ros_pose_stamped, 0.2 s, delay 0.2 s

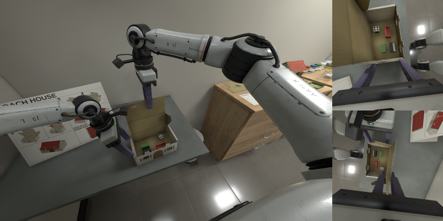R 557 -102 241, 1 0 -100, 100 4 0, 20. L 481 27 90, 1 -27 -96, -100 -5 0, 85. Base. Camera 148 -30 542, 72 -28 -64, -36 -93 0
right_pose: {position: {x: 0.5566, y: -0.1021, z: 0.2409}, orientation: {x: 0.694, y: 0.720, z: 0.001, w: 0.003}}
right_gripper: {position: 0.0200}
left_pose: {position: {x: 0.4808, y: 0.0271, z: 0.0900}, orientation: {x: 0.717, y: -0.683, z: 0.100, w: 0.095}}
left_gripper: {position: 0.0849}
base: {forward: 0.0000, left: 0.0000, turn_left: 0.000}

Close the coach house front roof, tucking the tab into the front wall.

right_pose: {position: {x: 0.5535, y: -0.1028, z: 0.2401}, orientation: {x: 0.691, y: 0.723, z: 0.015, w: 0.017}}
right_gripper: {position: 0.0000}
left_pose: {position: {x: 0.4793, y: 0.0281, z: 0.0820}, orientation: {x: 0.717, y: -0.684, z: 0.094, w: 0.093}}
